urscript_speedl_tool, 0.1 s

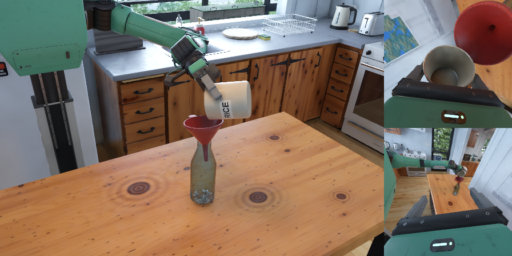R -637 182 905, 97 22 12, 20 -35 -91, 110. L 86 378 797, 48 46 -75, 31 71 63, 99. Camera 1646, 1 50 87, 100 -2 0

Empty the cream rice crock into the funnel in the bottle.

speedl(in_tool([0.000, 0.000, 0.000, 0.00, 0.00, 0.00]), a=5) # right
rq_move(0) # right
speedl(in_tool([-0.031, 0.013, -0.011, -0.35, 0.04, -0.58]), a=5) # left
rq_move(48) # left
